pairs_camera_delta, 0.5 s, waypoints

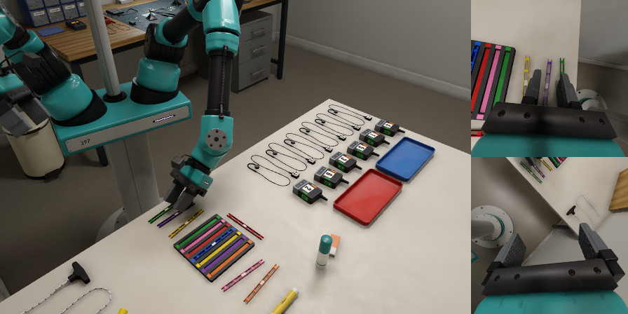R -443 -75 763, 53 77 35, 13 34 -93, 94. L -155 117 911, -54 84 -4, -71 -43 56, 30. Camera 698, -1 -79 -61

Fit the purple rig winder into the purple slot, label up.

R: position x=+0 y=+0 z=+0 | L: position x=-4 y=+19 z=+11 rotation rx=+0.1 ry=+0.0 rz=-0.7 grip=-13
